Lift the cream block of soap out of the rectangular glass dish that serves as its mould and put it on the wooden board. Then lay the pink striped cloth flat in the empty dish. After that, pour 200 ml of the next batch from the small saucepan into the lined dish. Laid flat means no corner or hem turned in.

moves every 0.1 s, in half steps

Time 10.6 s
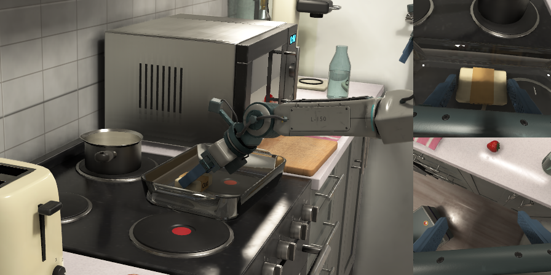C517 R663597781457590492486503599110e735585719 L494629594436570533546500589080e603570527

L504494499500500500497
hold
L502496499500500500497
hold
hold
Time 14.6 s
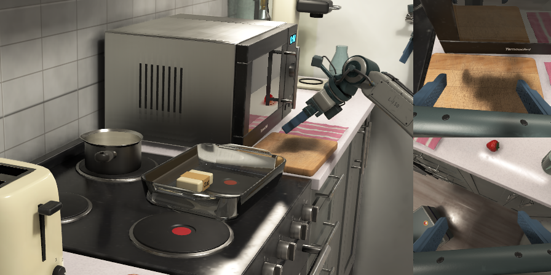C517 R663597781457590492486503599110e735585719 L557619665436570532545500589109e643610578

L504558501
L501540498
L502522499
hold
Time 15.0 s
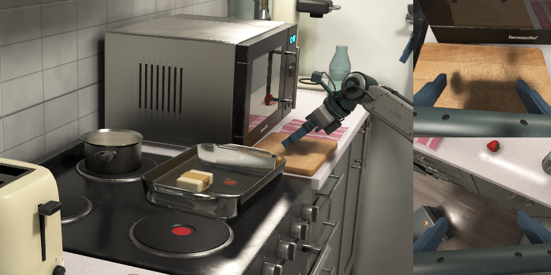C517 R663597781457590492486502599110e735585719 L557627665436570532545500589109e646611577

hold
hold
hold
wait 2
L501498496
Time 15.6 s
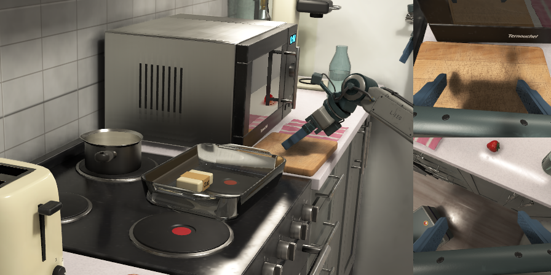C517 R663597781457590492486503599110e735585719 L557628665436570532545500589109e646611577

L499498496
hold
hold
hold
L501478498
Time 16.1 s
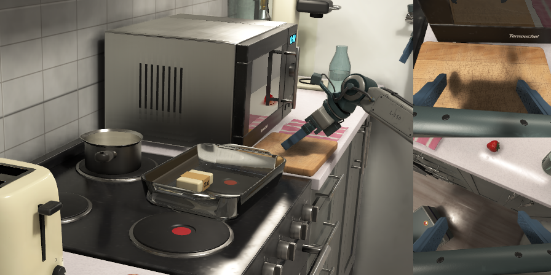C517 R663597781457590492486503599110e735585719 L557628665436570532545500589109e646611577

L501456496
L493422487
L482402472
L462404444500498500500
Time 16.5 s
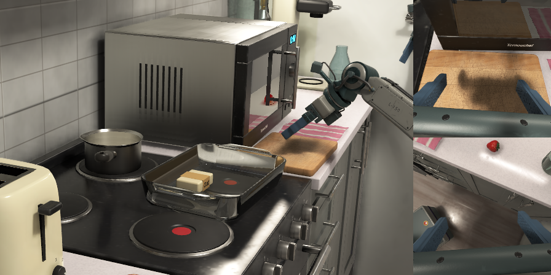C517 R663597781457590492486503599110e735585719 L556618663436570532545500589109e642610576

L445424415502496499500
L428452393500494500500
L420474383500492500500
L417486379500492500500
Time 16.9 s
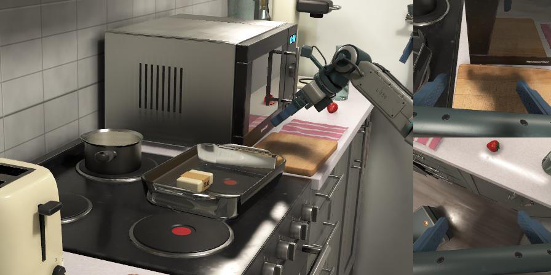C517 R663597781457590492486503599110e735585719 L546609649435569531543500590109e626601559

L419492379
L417492379500494500500
L417494379500494500500
L413496382
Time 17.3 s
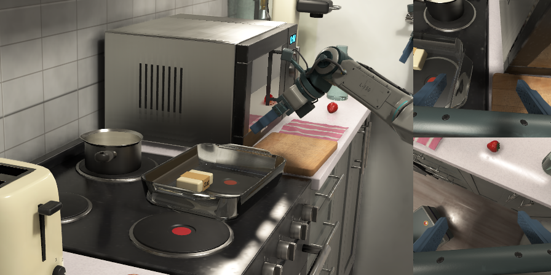C517 R663597781457590492486503599110e735585719 L532608629434570528539500592109e612584535

L410498385
L405500391
L402502395501502502500
L401508398501504502500
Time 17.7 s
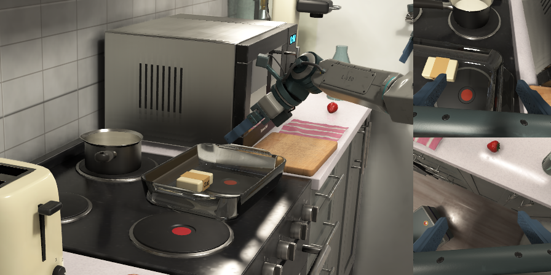C517 R663597781457590492486502599110e735585719 L516609611434570528539499592109e604564521

L402518402500506500500
L413538413498508501500
L427556428498510501500
L450560451501510502500
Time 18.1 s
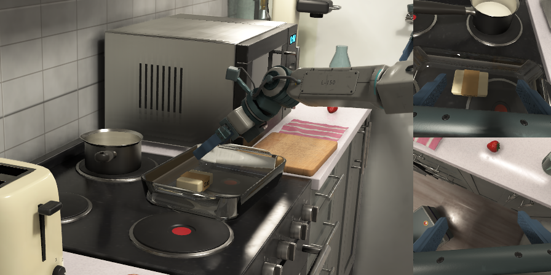C517 R663597781457590492486502599110e735585719 L501615597435570531543500590109e601557518

L469552469501508502500
L488532485
hold
hold
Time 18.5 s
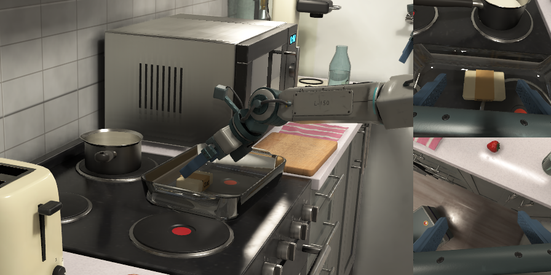C517 R662597781457590492486502599110e735585719 L497622593436569533546499589109e602562521

L504498499
hold
hold
L497510505500498500500
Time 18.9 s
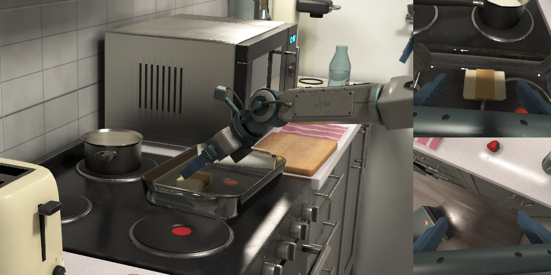C517 R663597781457590492486502599110e735585719 L497622593436569533546500589109e602562521

L492524510500496500500
L491536515500494500500
L491536513
L494524510
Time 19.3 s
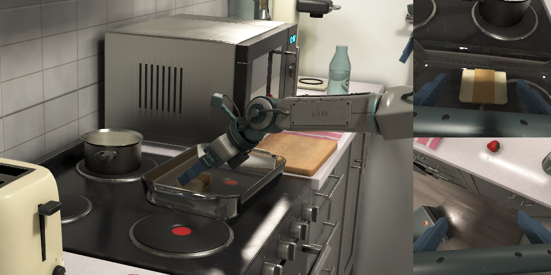C517 R663597781457590492486502599110e735585719 L495627594435569532544500590109e603569526

L499512504
hold
hold
hold
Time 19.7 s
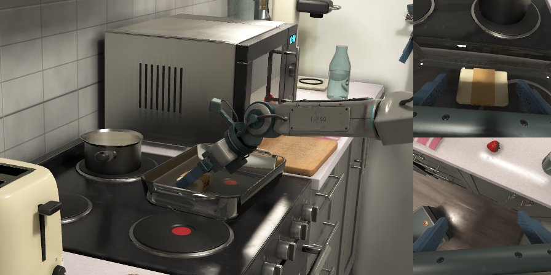C517 R663597781457590492486502599110e735585719 L495629595435569531543500590109e604571528

hold
hold
hold
L504494501
hold
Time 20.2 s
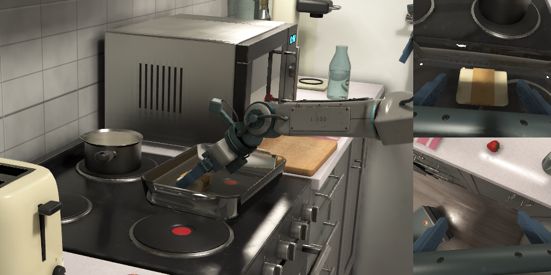C517 R663597781457590492486503599110e735585719 L495629595435569531543500590109e604571528

hold
hold
hold
L502496499500500500497
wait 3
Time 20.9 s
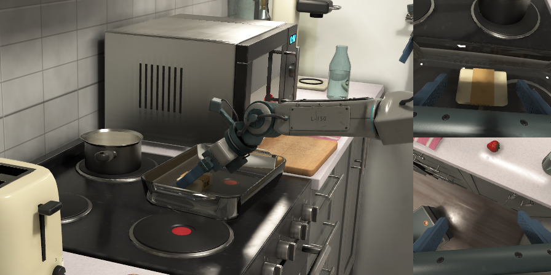C517 R663597781457590492486502599110e735585719 L495629595435569531543500590108e604571528

L504496501500500500497
L504496501500500500497
L504496499500500500497
L502496499500500500497
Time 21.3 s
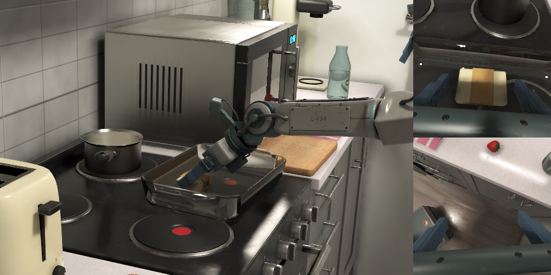C517 R663597781457590492486502599110e735585719 L495629595435570531543500590100e604571528

L502496499500500500497
L502496499500500500497
L504496499500500500497
L504496499501500502497
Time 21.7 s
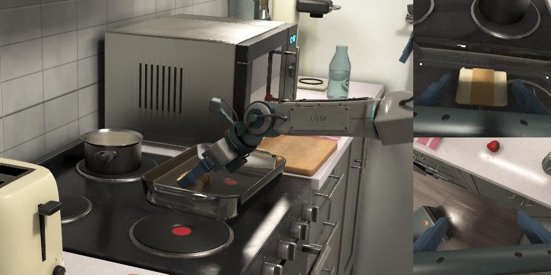C517 R663597781457590492486502599110e735585719 L495629595436570531543500590094e604571528

L504494499501500502497
L504496499500500500497
L502496499500500500497
L502496499500500500497
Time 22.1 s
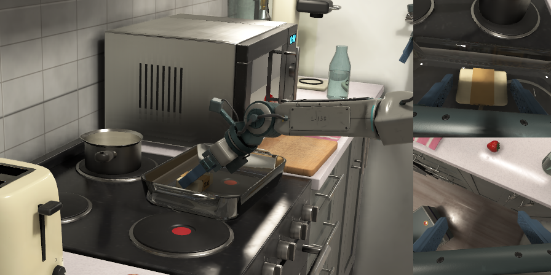C517 R663597781457590492486502599110e735585719 L495629595435569531543500590088e604571528

L502496499500498500497
L504496501500498500497
L504496501500500500497
L504496501500500500497
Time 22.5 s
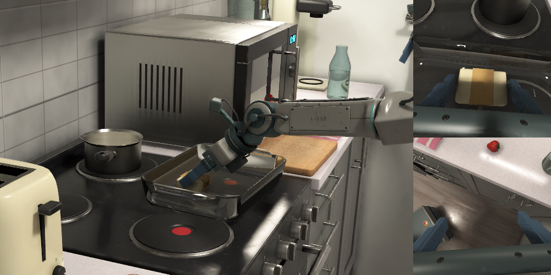C517 R663597781457590492486502599110e735585719 L495629595435570531543500590084e604571528

L504496499500500500497
L502496499500500500497
L502496499500500500497
L502496499501500502497
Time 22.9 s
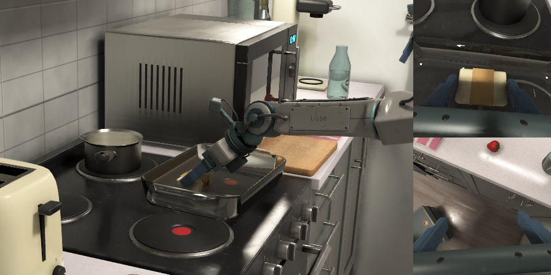C517 R663597781457590492486502599110e735585719 L495629595435570531543499590078e604571528

L504496499501500502497
L504496499500500500497
hold
L502496499500500500497
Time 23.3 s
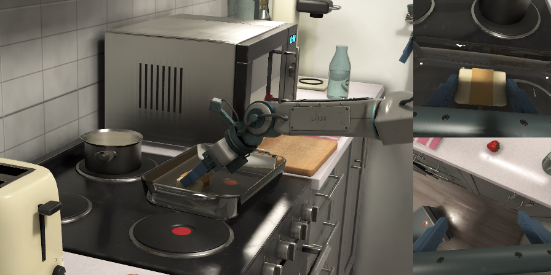C517 R663597781457590492486502599110e735585719 L495629595435570531543500590075e604571528

L502496499500500500497
L504496499500500500497
L504496499500500500497
hold
L502496499501500502497
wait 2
L507478502500498500500
L509458504
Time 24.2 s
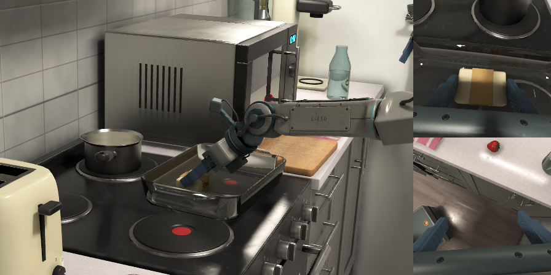C517 R663597781457590492486502599110e735585719 L495629595435569531543499590075e604571528

L513422509498494501500
L520398513498492501500
L539390531500492500500
L562400548500492500500
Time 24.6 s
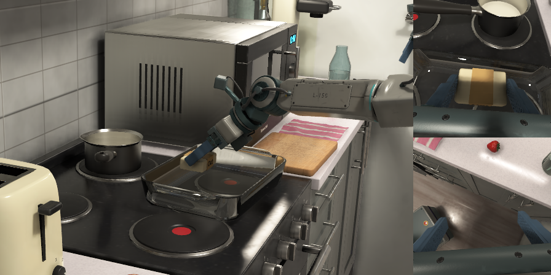C517 R662597781457590492486502599110e735585719 L497616598434569528539500592075e601562523

L586428566
L601454579
L607476586
L608484589
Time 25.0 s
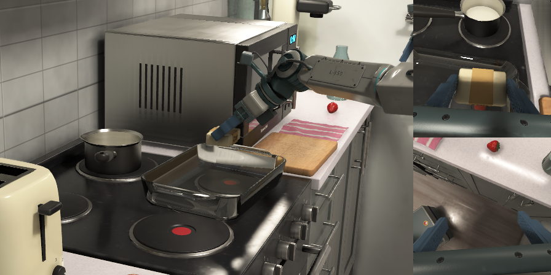C517 R663597781457590492486503599110e735585719 L512607609433570527537500593075e602562521

L607490594
L602492597500502500500
L598496605500504500500
L593500610500506500500
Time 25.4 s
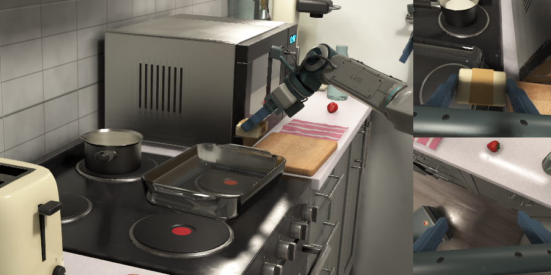C517 R663597781457590492486502599110e735585719 L528606625434570527538500593075e609578531

L590504613502506499500
L586506616502508499500
L584506616
L584508616501508502500
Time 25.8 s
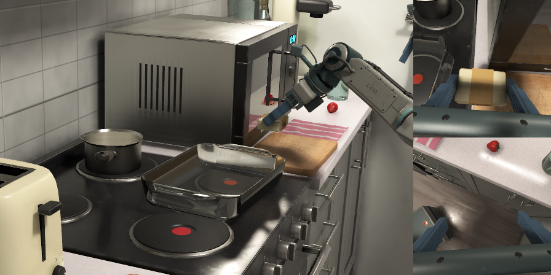C517 R663597781457590492486502599110e735585719 L542607643435570530541500591075e621597552

L584516614
L580528607500506500500
L564554587500506500500
L544578559
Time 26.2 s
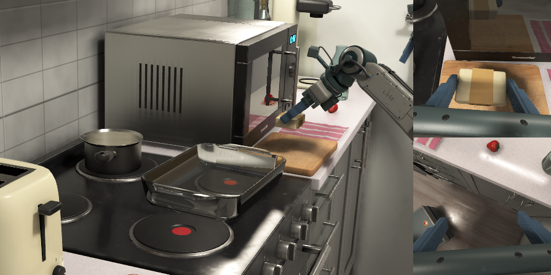C517 R663597781457590492486503599110e735585719 L554612661435569532544500590075e637608574

L525586531
L511576510
L504556501
L501538498
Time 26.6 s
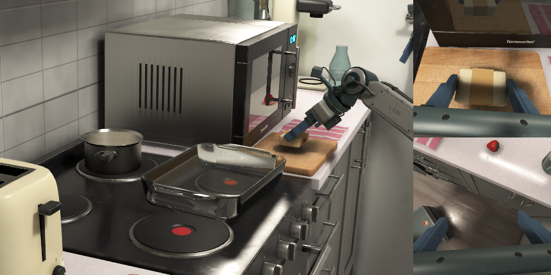C517 R663597781457590492486503599110e735585719 L557625665436569532545500589075e645611578

L502522499
hold
hold
hold
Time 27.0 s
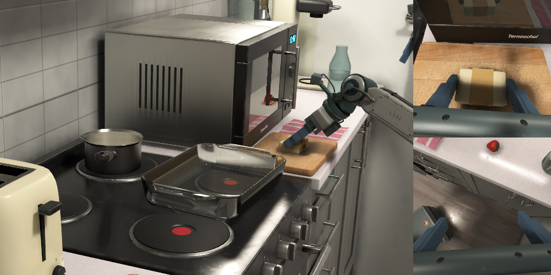C517 R663597781457590492486503599110e735585719 L557628665436569533545500589075e646611577

hold
hold
L501496498
L501496496
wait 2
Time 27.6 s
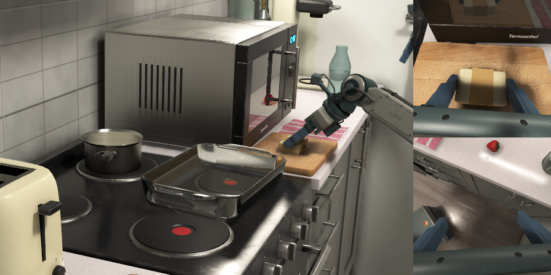C517 R663597781457590492486503599110e735585719 L557628665436569533545500589075e646611577

hold
L501498498500500500524
hold
hold
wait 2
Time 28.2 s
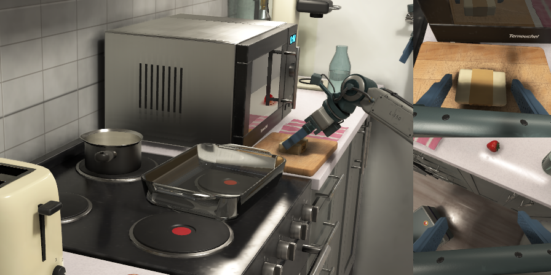C517 R663597781457590492486503599110e735585719 L557628665436569533545500589092e646611577

hold
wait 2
L500482500
L501462502500500500496
L501434512500502500500
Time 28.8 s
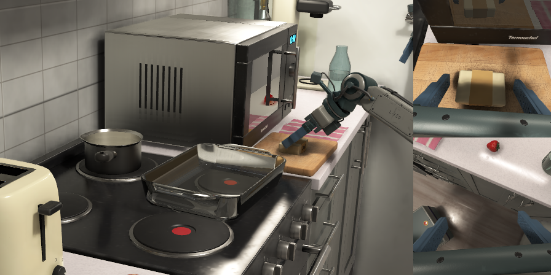C517 R663597781457590492486503599110e735585719 L557626665436569533545500589099e645611577

L503420528501504502478
L506434563503510503500
L509460597503514503472
L512484623503518503500
